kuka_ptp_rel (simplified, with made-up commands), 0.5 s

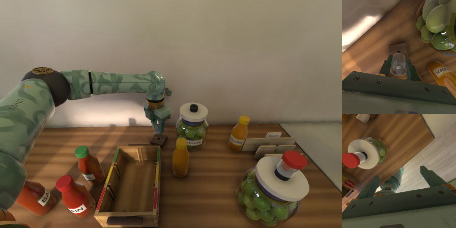R joints 142 51 -116 116 -97 105 -154, 425 -234 278, 0 0 -100, 0 -100 0, 110. L joints 103 49 -105 85 120 -92 46, 557 318 89, 0 0 -100, -29 -96 0, 35. Torso joints 277. Base. Head 29 37. Camera 168 42 525, 70 38 -60, 48 -88 0

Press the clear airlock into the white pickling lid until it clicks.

R: PTP_REL {A1 -0.02, A2 -0.01, A3 -0.02, A4 -0.05, A5 0.00, A6 0.00, A7 -0.05}
L: PTP_REL {A1 10.94, A2 -6.70, A3 1.48, A4 -6.09, A5 14.09, A6 -14.26, A7 6.34}
L: GRIP(0.2)
